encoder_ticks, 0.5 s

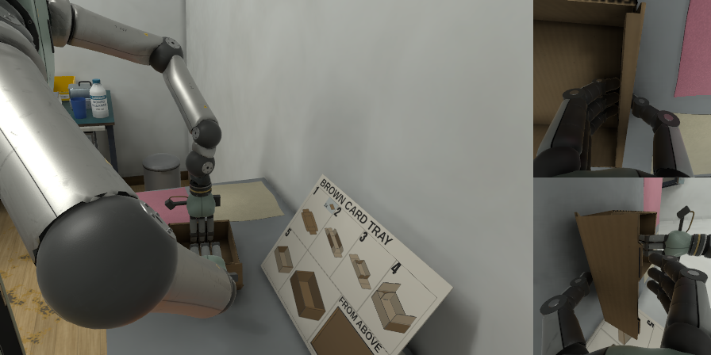R joints 52 66 -108 106 -4 18 38, 381 -151 85, 17 82 -55, 11 54 84, 80, tips 0 -52 145, 23 46 147, 0 46 147, -23 46 147. L joints 75 17 -119 92 -56 -16 62, 433 72 19, 1 -1 -100, 20 98 -1, 6, tips 0 12 143, 23 -12 145, 0 -11 145, -23 -11 145. Torso joints 852. Base. Camera 202 -793 670, 39 80 -45, 91 -41 8
2638,2799,815,3258,2001,2248,2478,80,0,-52,145,23,46,147,0,46,147,-23,46,147,2899,2242,696,3091,1408,1869,2753,6,0,12,143,23,-12,145,0,-11,145,-23,-11,145,852,0,0,2048

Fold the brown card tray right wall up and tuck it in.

2593,2795,829,3217,2077,2355,2477,88,0,-56,144,23,53,147,0,53,147,-23,52,147,2892,2237,692,3080,1412,1866,2750,0,0,9,141,23,-13,146,0,-11,145,-23,-10,145,851,0,0,2048
